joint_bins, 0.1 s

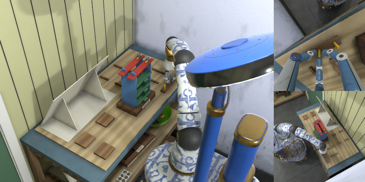R joints 54 47 0 70 0 63 -84, 403 -463 62, 0 0 -100, 86 51 0, 17, tips 0 -16 147, 14 8 146, -14 8 146. Torso joints 499. Base. Camera -246 883 1290, 41 -63 -67, -84 -55 0

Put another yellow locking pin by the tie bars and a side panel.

128 128 128 128 128 128 128 15 128 130 128 126 127 128 130 127 128 128 128 128 128
